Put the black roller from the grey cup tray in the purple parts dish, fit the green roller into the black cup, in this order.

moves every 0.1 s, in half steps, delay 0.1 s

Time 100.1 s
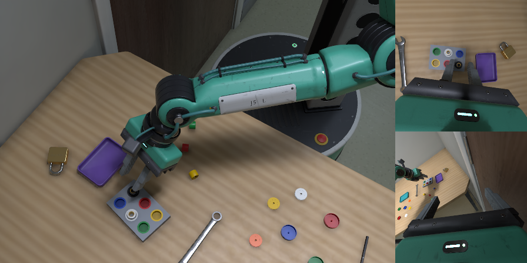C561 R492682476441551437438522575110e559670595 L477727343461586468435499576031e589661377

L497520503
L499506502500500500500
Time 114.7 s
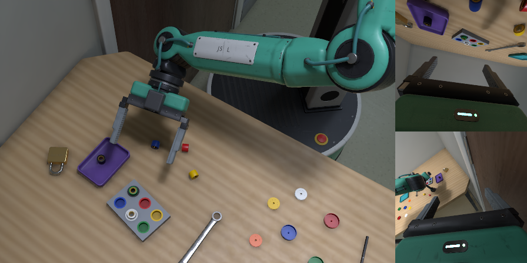C561 R493682476441551437438522575110e559670595 L483720354470549418594500466110e572648363

done
